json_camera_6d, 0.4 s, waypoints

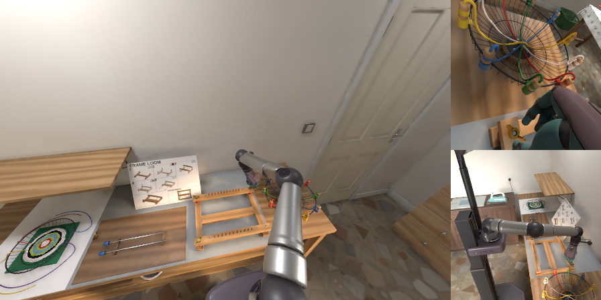R 170 229 994, -15 73 67, 83 46 -31, 13, tips 15 27 124, 15 67 125, 7 43 74, -10 40 66, -22 39 60. Base. Camera 888, 0 -80 -60
{"arm": {"position": [0.170, 0.229, 0.994], "rotation": [0.535, -0.510, 0.673, 0.832, 0.457, -0.314], "gripper": 0.013, "thumb": [0.015, 0.027, 0.124], "index": [0.015, 0.067, 0.125], "middle": [0.007, 0.043, 0.074], "ring": [-0.010, 0.040, 0.066], "little": [-0.022, 0.039, 0.060]}, "base": [0.000, 0.000, 0.000]}

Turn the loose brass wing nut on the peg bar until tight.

{"arm": {"position": [0.169, 0.224, 0.991], "rotation": [-0.535, -0.507, 0.676, 0.833, -0.179, 0.524], "gripper": 0.012, "thumb": [0.014, 0.027, 0.124], "index": [0.015, 0.067, 0.125], "middle": [0.007, 0.043, 0.074], "ring": [-0.010, 0.041, 0.066], "little": [-0.022, 0.039, 0.060]}, "base": [0.000, 0.000, 0.000]}
